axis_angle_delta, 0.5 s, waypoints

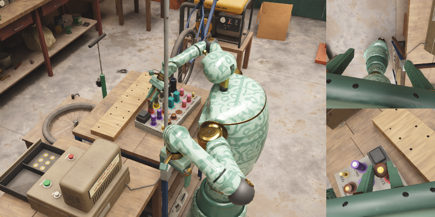R 481 -175 164, 36 55 -76, 84 -55 0, 28. L 153 452 334, 0 -1 -100, 90 -43 0, 110. Base. Camera -83 1302 1390, 24 -73 -64, -95 -31 0

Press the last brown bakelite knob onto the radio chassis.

right position: -14.0 -6.0 -1.3; rotation: 0.01 0.00 1.00 24.5; gripper: 0.0
left position: 0.0 0.0 0.0; rotation: 0.89 -0.29 -0.35 0.1
base: 0.0 0.0 0.0
